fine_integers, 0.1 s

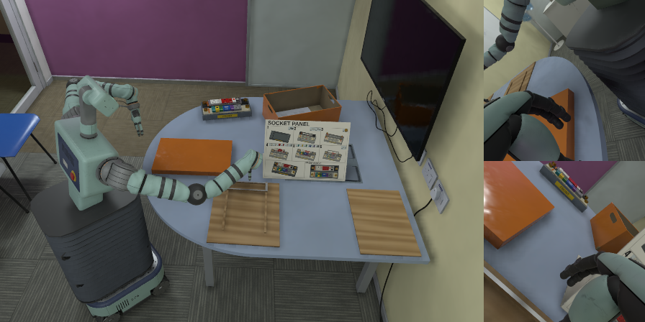R 665 -363 102, 0 0 -100, 72 70 0, 68, tips 13 -1 104, 20 80 106, 5 80 105. L 377 222 130, 0 0 -100, 17 99 0, 54, tips 13 -6 104, 20 -72 106, 5 -73 105. Base. Camera -217 -1360 1419, 47 56 -68, 78 -63 2
66549,-36342,10196,-12197,-28948,72,6776,1277,-74,10440,2021,7955,10557,533,7969,10545,37698,22153,13027,2710,31287,-65,5352,1294,-625,10440,2018,-7207,10564,548,-7267,10548,0,0,0

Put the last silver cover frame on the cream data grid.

66191,-36381,9422,-12065,-28992,81,6795,1267,-74,10436,2027,7960,10554,536,7949,10544,37701,22134,13029,2710,31286,-66,5335,1296,-566,10430,2013,-7188,10564,566,-7290,10544,1,5,0
